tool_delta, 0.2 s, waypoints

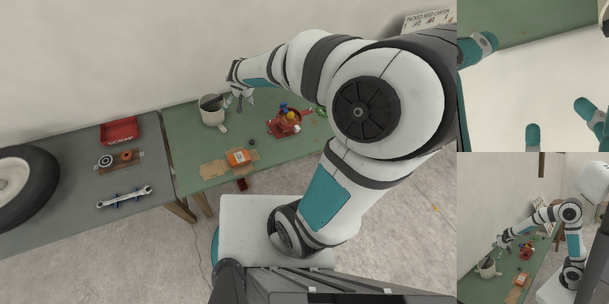R 64 521 606, 10 74 66, -50 -54 68, 99, tips 0 -62 147, 113 -37 129, 32 44 147, -33 46 147, -113 -36 129. Base. Camera 1581, 0 88 48, 100 0 0

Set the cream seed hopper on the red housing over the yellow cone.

R548531492507501494482t500508500i500500500m493490500r507491500l500500500 B500501500
